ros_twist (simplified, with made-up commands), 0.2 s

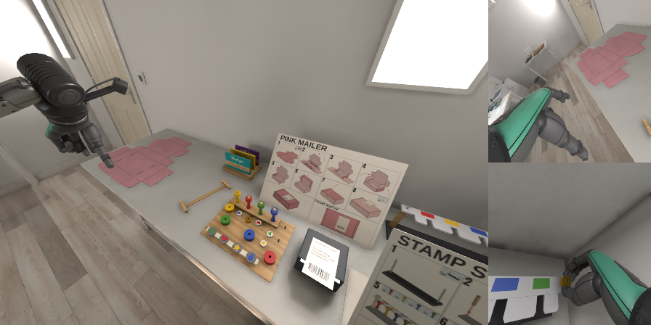R 453 -716 128, 2 0 -100, 61 -79 1, 15, tips 14 31 124, 24 62 125, 6 60 124, -10 41 57, -22 41 51. L 426 452 328, 1 0 -100, -42 -91 -1, 96, tips 15 12 123, 24 -106 124, 6 -107 125, -10 -40 66, -21 -39 59. Base. Head 9 31. Camera 121 14 568, 80 13 -58, 15 -99 -1

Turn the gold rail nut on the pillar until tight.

right_twist: {linear: {x: 0.003, y: 0.001, z: 0.001}, angular: {x: 0.00, y: 0.03, z: -0.65}}
right_gripper: {position: 0.000}
right_thumb: {thumb_x: 0.000, thumb_y: 0.004, thumb_z: -0.005}
right_index: {index_x: 0.000, index_y: 0.000, index_z: 0.000}
right_middle: {middle_x: -0.002, middle_y: -0.001, middle_z: -0.005}
right_ring: {ring_x: 0.000, ring_y: 0.000, ring_z: 0.000}
right_little: {little_x: 0.000, little_y: 0.000, little_z: 0.000}
left_twist: {linear: {x: 0.000, y: 0.000, z: 0.000}, angular: {x: 0.00, y: 0.00, z: 0.00}}
left_gripper: {position: 0.096}
left_thumb: {thumb_x: 0.000, thumb_y: 0.000, thumb_z: 0.000}
left_index: {index_x: 0.000, index_y: 0.000, index_z: 0.000}
left_middle: {middle_x: 0.000, middle_y: 0.000, middle_z: 0.000}
left_ring: {ring_x: 0.000, ring_y: 0.000, ring_z: 0.000}
left_little: {little_x: 0.000, little_y: 0.000, little_z: 0.000}
cmd_vel: {linear: {x: 0.000, y: 0.000}, angular: {z: 0.00}}
head: {pan: 0.00, tilt: 0.00}
